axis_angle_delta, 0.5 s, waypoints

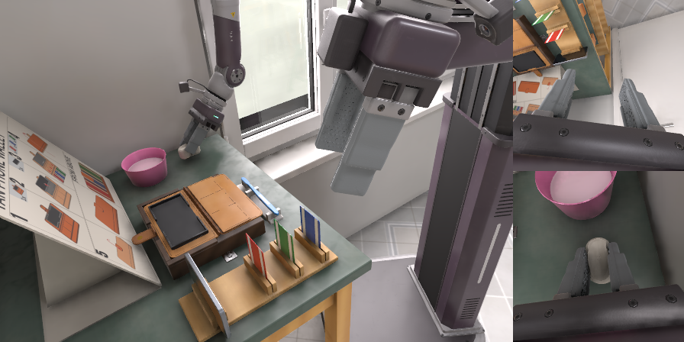R 564 -135 41, 62 34 -71, 49 -87 0, 27. L 293 440 324, 33 0 -94, 0 100 0, 59. Base. Camera 359 706 499, 3 -83 -56, -99 4 -12

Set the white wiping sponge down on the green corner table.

right position: 0.0 -0.1 -1.6; rotation: -0.64 -0.43 -0.64 0.7; gripper: 6.3
left position: 0.0 0.0 0.0
base: 0.0 0.0 0.0
